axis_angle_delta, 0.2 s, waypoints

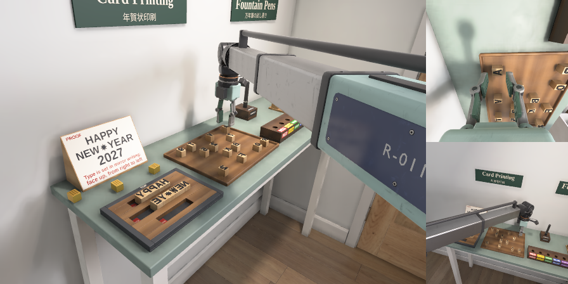R 124 -926 52, 0 0 -100, -73 68 0, 36. Base. Camera 294 6 434, -12 -89 -44, -99 11 5

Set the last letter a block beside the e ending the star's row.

position: 0.1 0.1 -1.8
base: 0.0 0.0 0.0
